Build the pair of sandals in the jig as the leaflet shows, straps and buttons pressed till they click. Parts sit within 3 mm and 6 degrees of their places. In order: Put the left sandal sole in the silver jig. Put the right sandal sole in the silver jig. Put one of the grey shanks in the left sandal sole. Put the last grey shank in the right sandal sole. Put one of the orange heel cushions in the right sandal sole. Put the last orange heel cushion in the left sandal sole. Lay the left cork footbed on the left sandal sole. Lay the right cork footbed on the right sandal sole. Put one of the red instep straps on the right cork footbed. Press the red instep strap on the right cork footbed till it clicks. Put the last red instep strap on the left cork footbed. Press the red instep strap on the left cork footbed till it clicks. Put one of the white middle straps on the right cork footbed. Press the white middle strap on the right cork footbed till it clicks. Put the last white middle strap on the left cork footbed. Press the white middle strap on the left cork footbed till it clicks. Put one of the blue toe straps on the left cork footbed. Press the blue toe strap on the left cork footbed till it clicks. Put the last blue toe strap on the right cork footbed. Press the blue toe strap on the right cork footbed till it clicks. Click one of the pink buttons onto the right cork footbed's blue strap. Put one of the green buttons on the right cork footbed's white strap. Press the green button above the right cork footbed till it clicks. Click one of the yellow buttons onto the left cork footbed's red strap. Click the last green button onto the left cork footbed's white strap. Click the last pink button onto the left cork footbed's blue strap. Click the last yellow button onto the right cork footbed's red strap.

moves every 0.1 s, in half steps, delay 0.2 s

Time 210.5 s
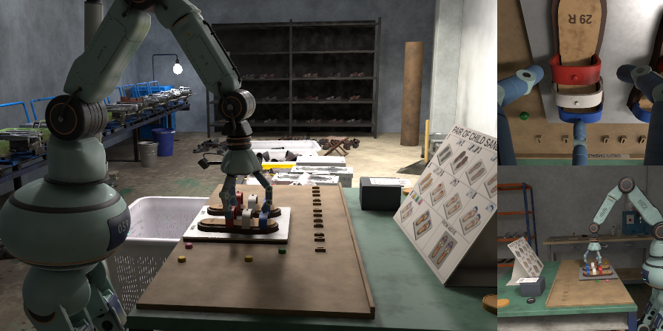C512 R494591546504600499559498581092t500446647i547527647m453527644e440460564

hold
R500502500t500511499i490494499m502499503
R500484500t500512498i490494498m502499502
R498462499t500512496i490494496m501499501
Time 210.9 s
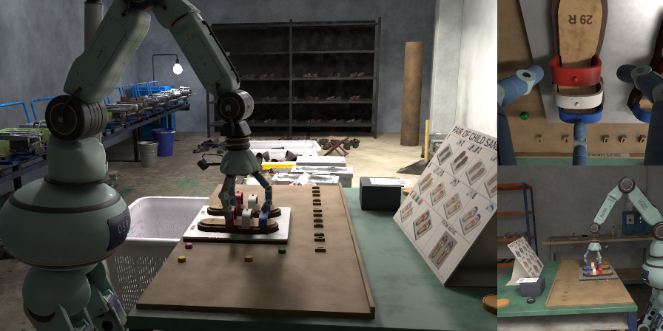C512 R493591546505600499559498581093t500446647i547527647m453527644e440460564

R493446496500496504500t500510492i490494490
R475460483501488503500t500511489i489494488m499500500
R456484467501478503500t500512490i490494490
R434496448499466502500i491495495
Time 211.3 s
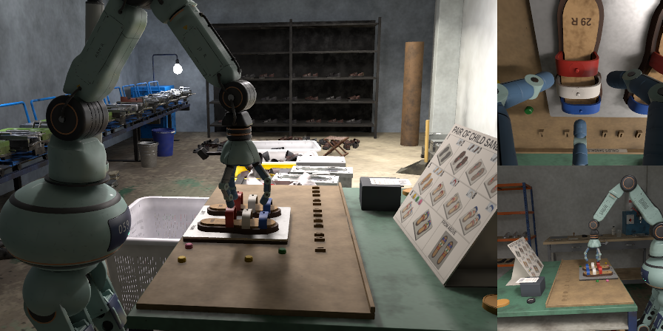C512 R493584546501600500558500581072t500461642i534520642m454527647e436457565

R416498435499458502500t500504498i491495499
R406500432499456502500i495497500
R412502435500458500500t500501500i496498500
R432508449500466500500t500502500
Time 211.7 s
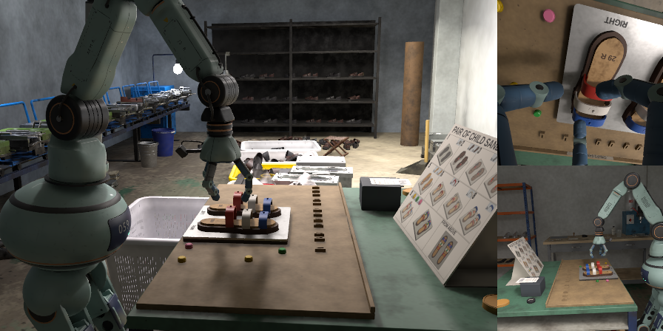C512 R479581536500600500538500593056t500472633i522513633m453527647e428453562

R455516465497478501500t500503500
R476538481496488503500t500503500
R492558494
R498572499
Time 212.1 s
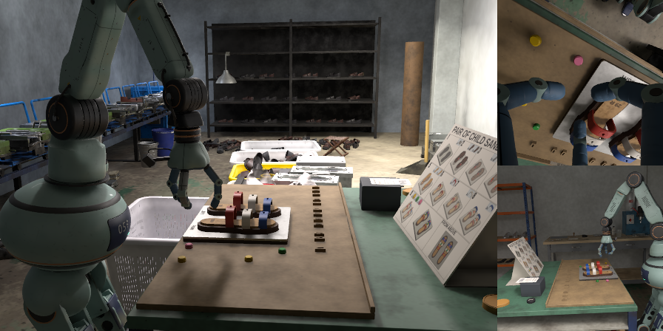C512 R464583525501600501513499599052t500474633i519511633m453527647e422451558

R500570500500500500500t500501500
R500556500t500501500
R500536500t500491503i498499499m504498500
R500516500t500493502i495497497m508496499
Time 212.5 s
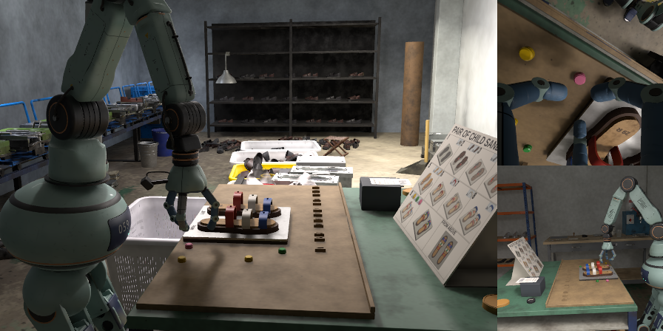C512 R463597524500600500511500599050t500476633i518511633m453527647e431458551

R500504500t500501499i501500500m509495499
Rt500507498i502501501m511494493
Rm510494490
Rm511494488
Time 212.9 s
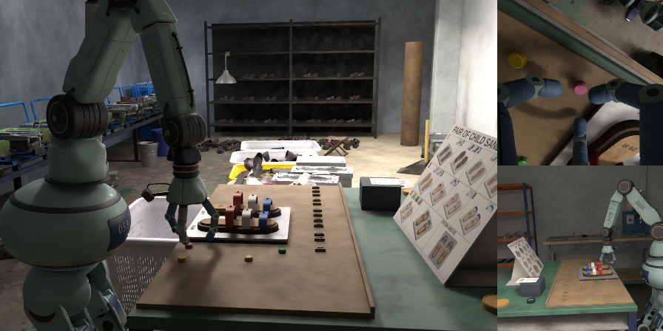C512 R463602524500600500511500599047t500471634i516509631m460523646e434461549

Rm510495492
Rt500502500m509495496
Rt500500499
Rt500503499i497498498m499500499
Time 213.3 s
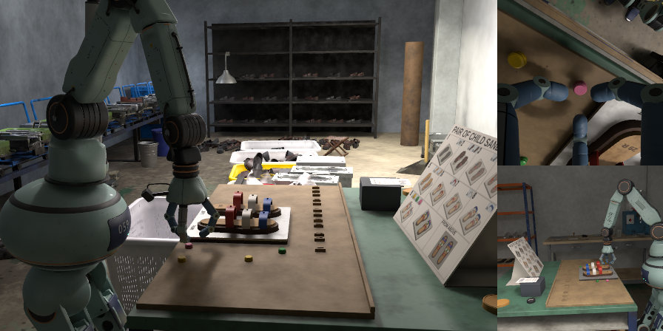C512 R463602524500600500511500599034t500477633i519511633m473516634e434461549

Rt500501500i500500499m504498500
Rt500500499i498499499m503498499
Rt500501499i496498499m506496498
Rt500499500i500500501m501500499
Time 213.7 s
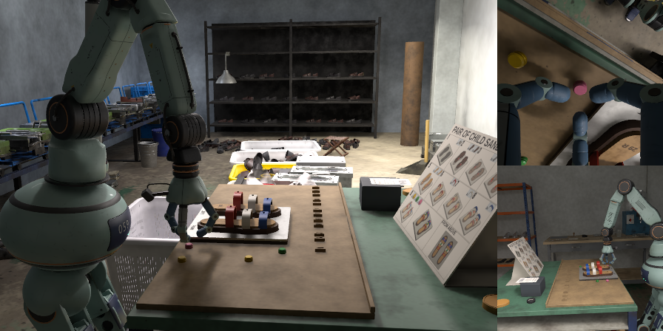C512 R463602524500600500511500599028t500479632i517510632m478513633e434460549

R500502500i502501501m499500500
R500512500t500499501m500500501
R498524499
R498528499
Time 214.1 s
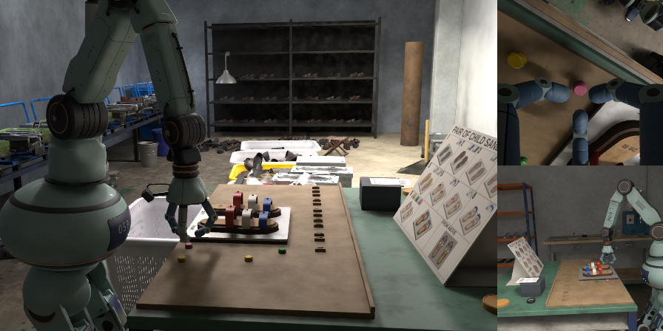C512 R463602524500600500511500599026t500478632i517510632m481511632e434461549

R500526500
R500516500
hold
hold
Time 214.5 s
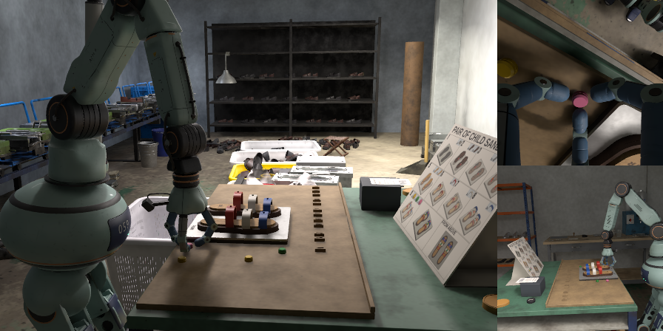C512 R463608524500600500511500599027t500478632i518511632m482511632e438464546

Rt500506501i496497501m505497501
Rt500501500i499500500m501500500
Rt500503499i496498498m504498498
Rt500505497i493496496m507496496
Ri493496496m507496496
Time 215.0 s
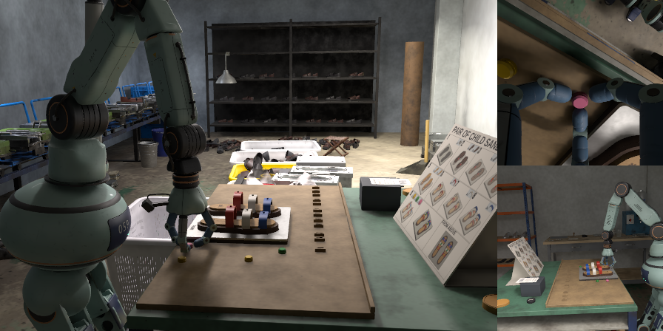C512 R463608524500600500511500599022t500481633i517510633m484509633e438464546

hold
Rt500504499i496497498m504498498
hold
hold
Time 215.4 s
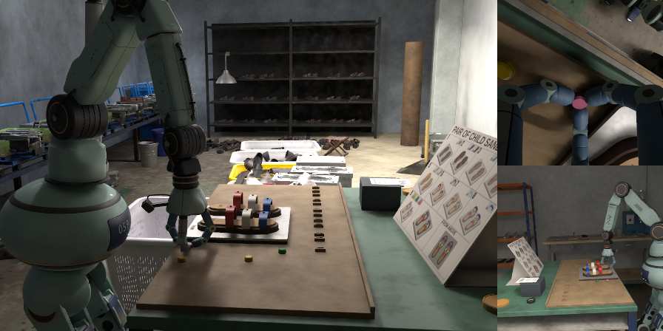C512 R462608524500600500511500599014t500484631i512507630m488507630e438464546

R500484500m504497498
R500462500t500503498
R500436500
R500422500
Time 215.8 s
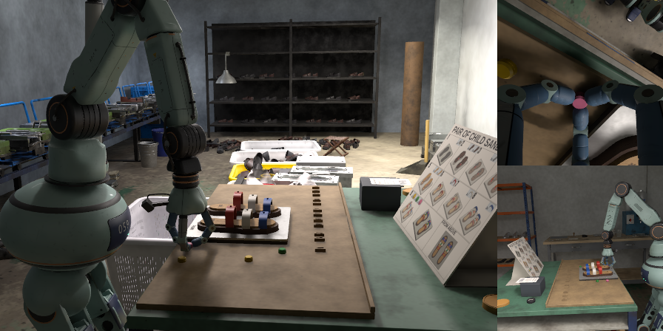C512 R463607524500600500511500599013t500485632i512507630m488508630e438464546

R502420501
R507428504500502500500
R525454512500510500500
R549482524502518501500
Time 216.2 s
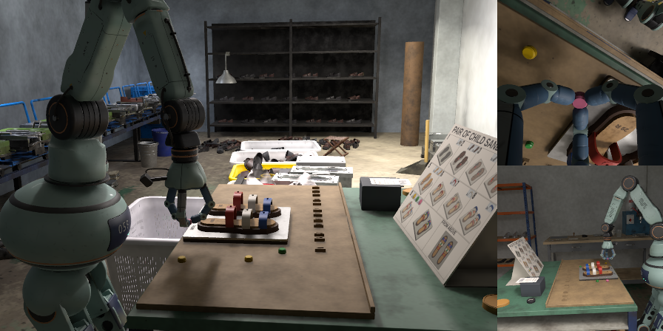C512 R463591524500600500511500599013t500485631i513507631m488507631e427455554

R579496539502526501500
R601500549500534500500
R611500554500538500500
R611500554501538498500
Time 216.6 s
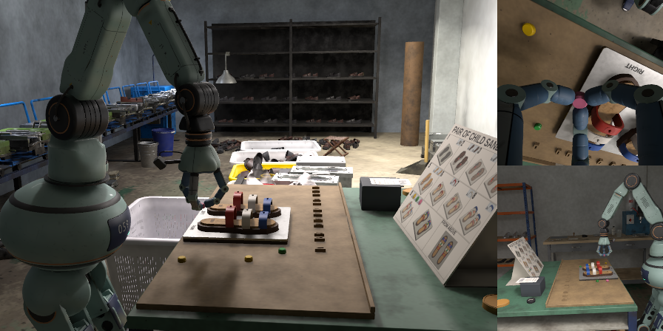C512 R473585529500600500524500597013t500485631i513507631m488507631e428454558

R606500552501536498500
R593502547503532499500
R566514532503522499500
R538524518501512498500
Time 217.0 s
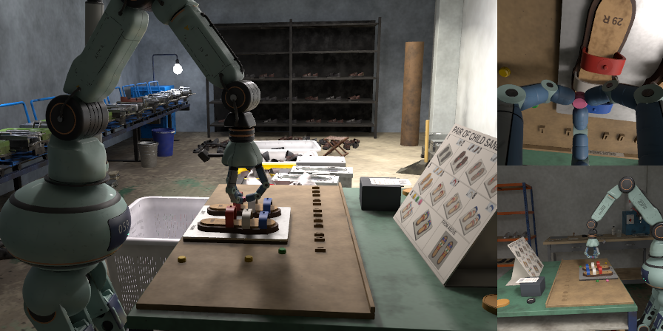C512 R497585540499600499550501587013t500485631i513507631m488507631e440460562

R516530508501506498500
R505528503
R500518500
hold
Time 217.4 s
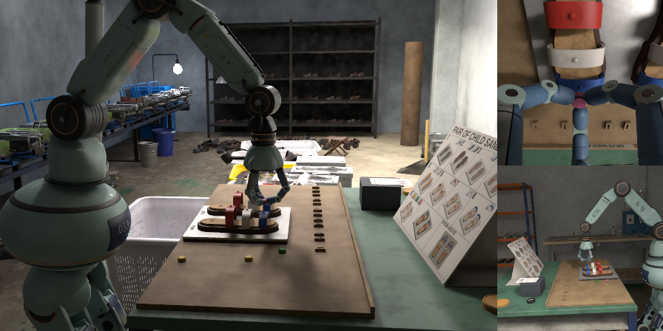C512 R507589545499600500560500580013t500485631i513507631m488507631e447466563

Ri495498498
hold
R501502498
R501506498
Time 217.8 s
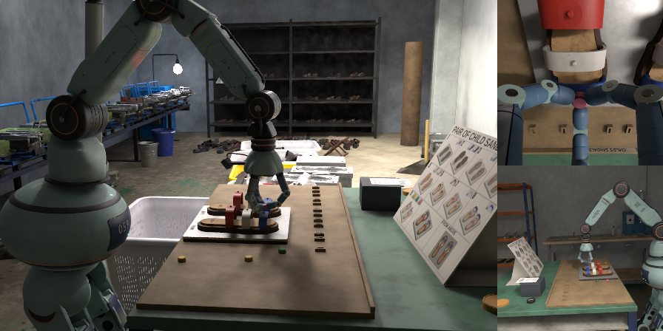C512 R507592545500600500560500580013t500485631i513507631m488507631e448467562

R500508500
R500508500
R500506500
R500504500
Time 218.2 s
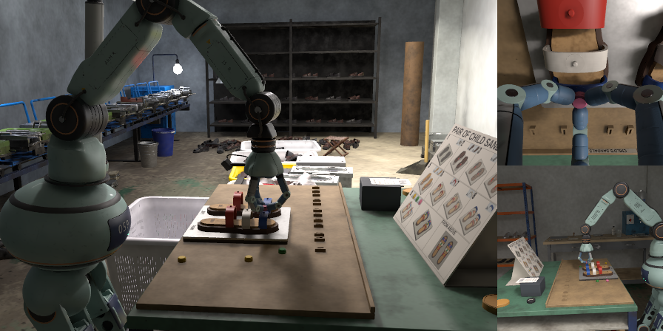C512 R507593545500600500560500580013t500485631i512507631m488507631e449467562

R500504500
hold
hold
R500500500
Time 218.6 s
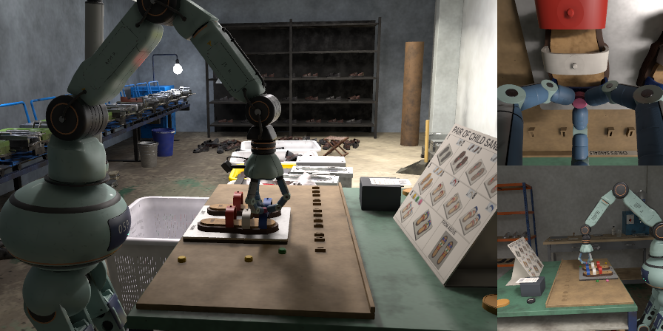C512 R507594545500600500560500580013t500485631i512507631m488507631e449468562

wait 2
R500504500
R500508500
R500512500
R500512500
R500512500
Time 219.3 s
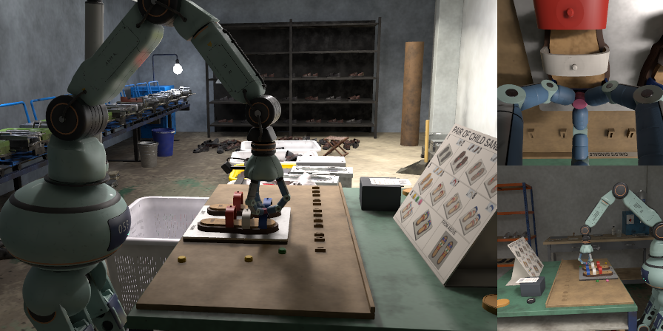C512 R507595545500600500560500580013t500485631i512507631m488507631e450468562

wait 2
R500506500t500501500i498499499m502499499
R500504500t500500501i499500500m501500500
R500502500t500498500i502501500m498501500
R500498500t500496500i503502500m497502500
R500486500
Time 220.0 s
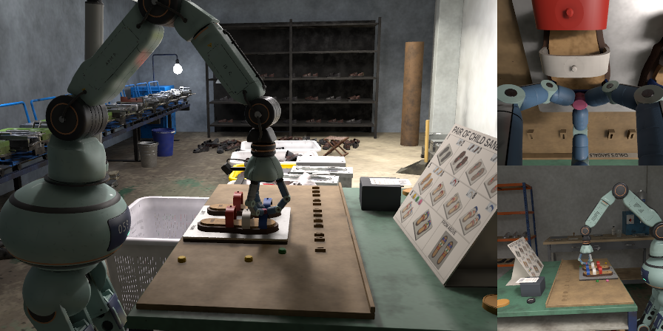C512 R507595545500600500560500580013t500485630i512508630m488507630e450468562

R501472498m498501500
R502460492t500499501i503501501m498501501
R505460485500498500500t500498502i503501502m497501502
R512476461500492500500
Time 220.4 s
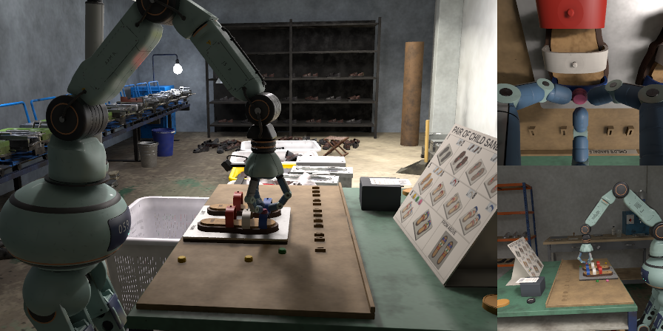C512 R507592545500600500560500580020t500481630i515509630m485509630e448467562

R520492436500488500500
R527500413500486500500m499501501
R531500400500484500500
R528502407498484499500i501500500
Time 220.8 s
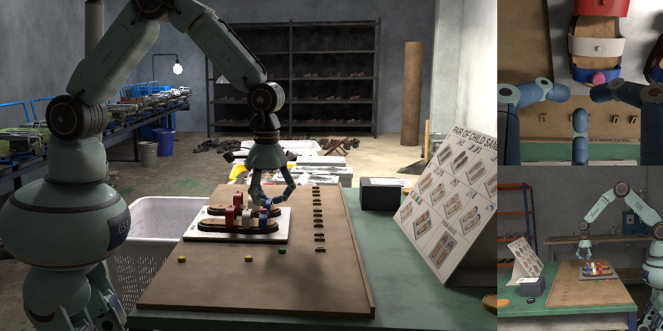C512 R509586537500600500556500583025t500479632i518510632m482510632e447467559

R523506426498488499500
R515520456498492499500
R509536478
R504554491
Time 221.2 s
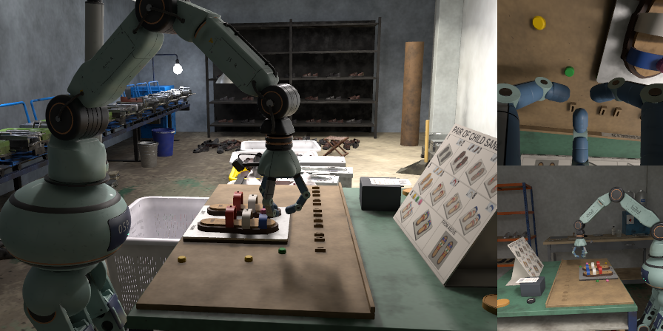C512 R515587517500600501546499589026t500479632i518510632m482511633e451474550

R501562498
R500554500
R500534500
R497516501
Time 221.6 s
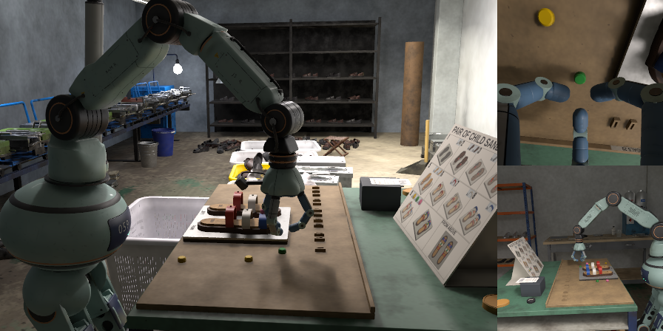C512 R516597514500600500545500589026t500479632i518510632m482511633e456480546

hold
R500500500
hold
R500502500
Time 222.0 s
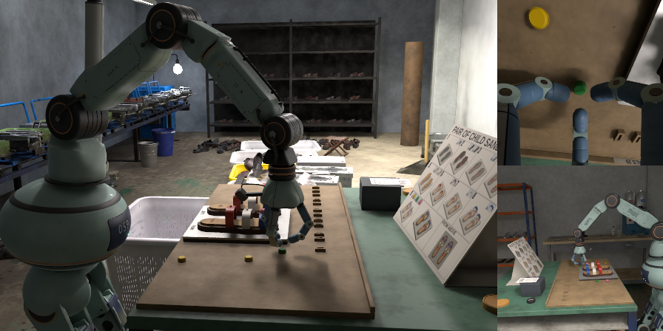C512 R516602514500600500545500589026t500479632i518510632m482511633e457483546

R500512500
R500522500
R500528500
R500526500
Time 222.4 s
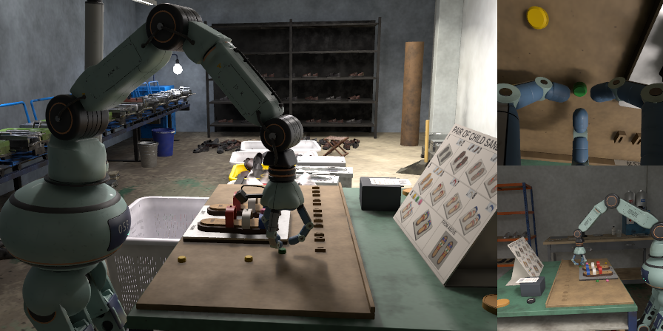C512 R516604514500600500545500589026t500479632i518510632m482511633e458483546

R500516500
R500506500
hold
hold
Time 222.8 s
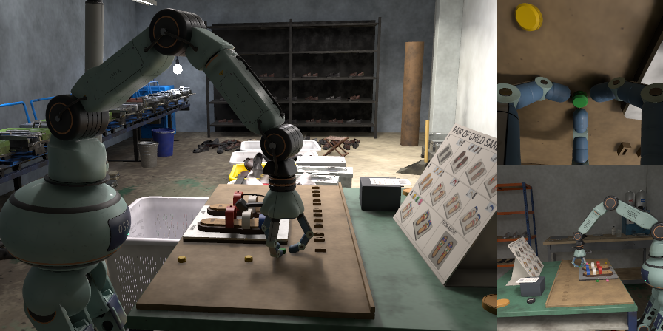C512 R516608514500600500545500589026t500479632i518510632m482511633e459486545

Rt500510500i491495500m509495500
R500502500t500502499i498499499m503498499
Rt500504498i495497497m506496497
Rt500504497i493496495m507496495
Ri493496497
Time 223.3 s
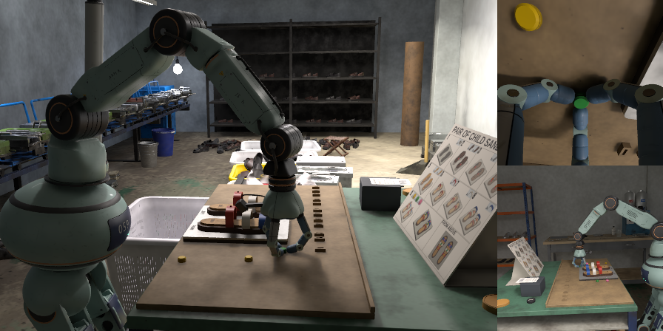C512 R516608514500600500545500589017t500484632i514508632m486508632e459486545

hold
hold
hold
R500484500
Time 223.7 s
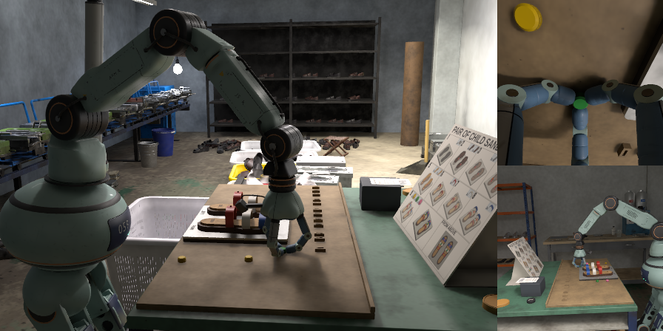C512 R516608514500600500545500589013t500485631i513507631m488507631e459486545

R500464500
R498440499
R498424499
R499420502
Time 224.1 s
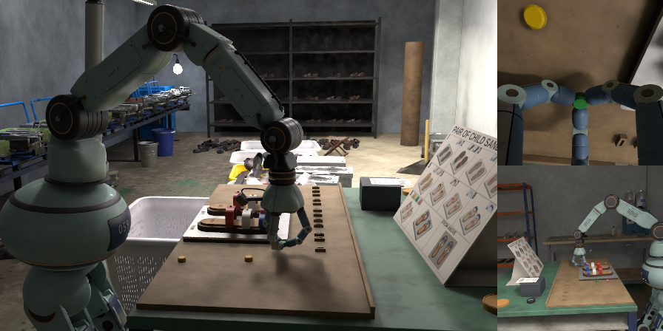C512 R516603514501600500545500589013t500485631i513507631m488507631e458484545

R497426505
R489450519500508500500
R475476537502516501500
R459494565501526503500
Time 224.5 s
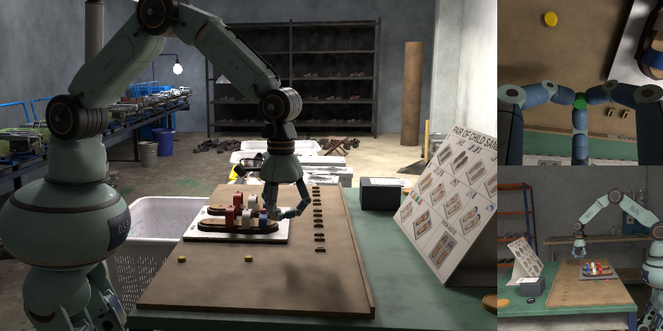C512 R515587515501600500546500589013t500485631i513507631m488507631e452475548

R446500587499534502500
R438500594500538500500
R441500589502538501500
R454506571502530501500
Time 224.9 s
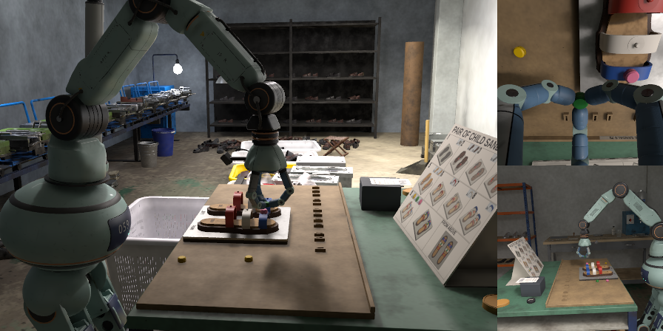C512 R506585531500600499564500577013t500485631i513507631m488507631e446467556

R469512549502520501500
R483520525502512501500i494497496m505498498
R494524508
R499518502
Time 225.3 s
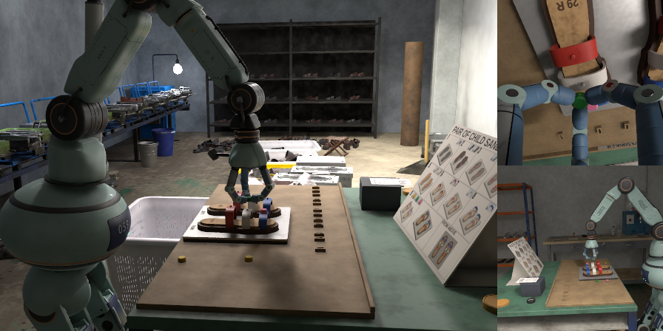C512 R497587544500600500578500563013t500485631i513507631m488507631e440460563

hold
hold
hold
R500504500
R502508501
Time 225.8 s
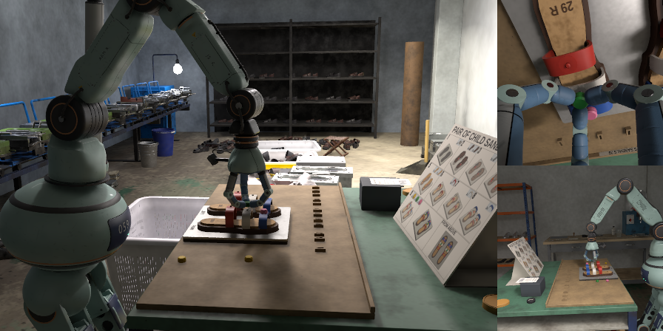C512 R497590545500600500578500562013t500485631i513507631m488507631e442461563

R502508501
R500506500
hold
R500504500
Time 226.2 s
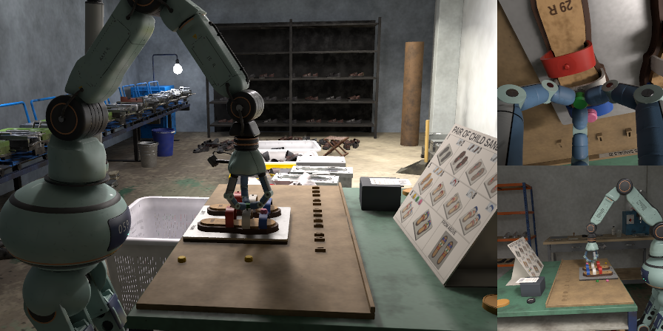C512 R497591545500600500578500562013t500485631i513507631m488507631e443462563

hold
R500502500
hold
hold
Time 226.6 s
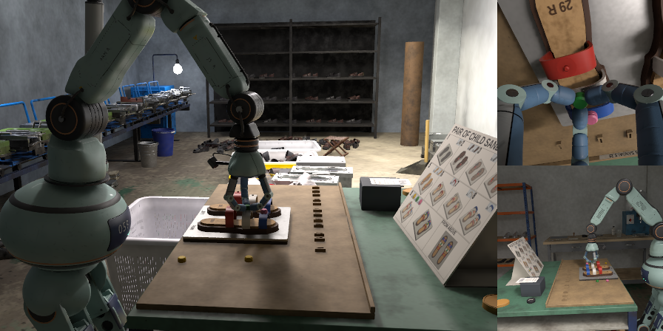C512 R497592545500600500578500562013t500485631i513507631m488507631e443463563

R500504500
R500508500
R500510500
R500512500
R500512500
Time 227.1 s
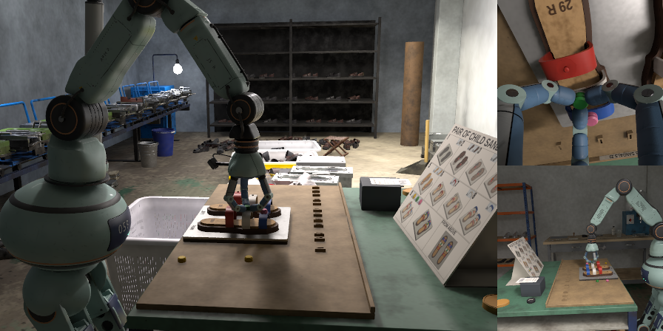C512 R497593545500600500578500562013t500485631i513507631m488507631e444463562

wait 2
R500508500t500501500i497499499m502499499
R500504500t500500501i499500500m501500500
R500502500t500498500i502501500m498501500
R500498500t500496500i503502500m497502500
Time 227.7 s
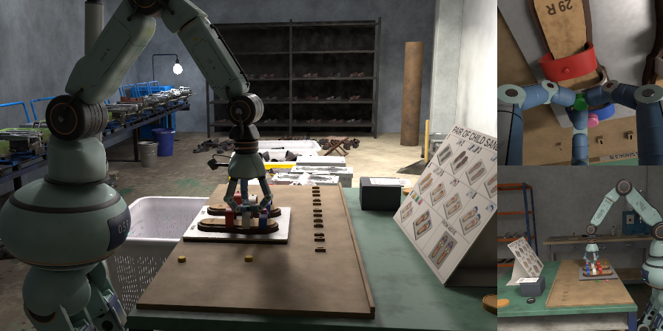C512 R497593545500600500578500562013t500486630i513507630m488507630e444463562

R500488500t500496500m497502500
R497476501i502501500
R483476507t500498501i502501501m497502501
R471484510t500498502i502501502
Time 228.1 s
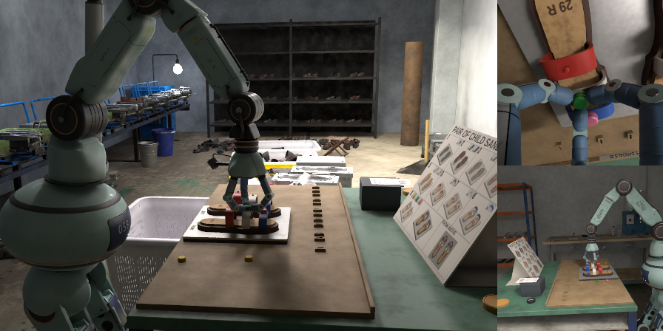C512 R497592545500600500578500562019t500482630i515509630m485508630e443462563

R476496508t500498502i502501502m497502502
R484506506t500498501
R494510504i502501501
R499512502
